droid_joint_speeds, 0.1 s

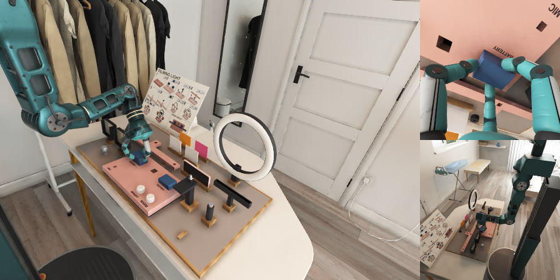R joints -16 -2 100 -41 -104 -86, 359 4 72, 0 -1 -100, -6 100 -1, 42, tips 0 -29 152, 25 15 152, -26 15 152. Torso joints 811. Base. Camera 9 -659 595, 65 57 -51, 70 -70 11

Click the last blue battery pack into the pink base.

[0.02, 0.01, -0.15, 0.02, 0.12, 0.08, 0.82, 0.000, 0.000, 0.000, 0.000, 0.000, 0.000, 0.000, 0.000, 0.000, 0.000, 0.000, 0.000, 0.00]
